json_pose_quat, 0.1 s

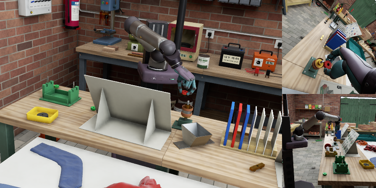R 615 26 200, 0 0 -100, 51 86 0, 23, tips 15 28 124, 24 66 125, 7 66 125, -10 42 56, -22 42 51. Base. Camera 1991 -454 733, -91 17 -37, 15 98 9
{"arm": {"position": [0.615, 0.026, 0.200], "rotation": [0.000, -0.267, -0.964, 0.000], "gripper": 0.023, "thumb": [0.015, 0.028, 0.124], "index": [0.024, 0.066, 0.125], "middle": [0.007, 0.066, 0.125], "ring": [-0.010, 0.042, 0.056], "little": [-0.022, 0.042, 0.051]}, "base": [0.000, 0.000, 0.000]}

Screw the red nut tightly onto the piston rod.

{"arm": {"position": [0.618, 0.042, 0.211], "rotation": [0.001, -0.165, -0.986, 0.001], "gripper": 0.008, "thumb": [0.017, 0.043, 0.119], "index": [0.023, 0.057, 0.123], "middle": [0.006, 0.058, 0.122], "ring": [-0.011, 0.042, 0.056], "little": [-0.021, 0.041, 0.051]}, "base": [0.000, 0.000, 0.001]}
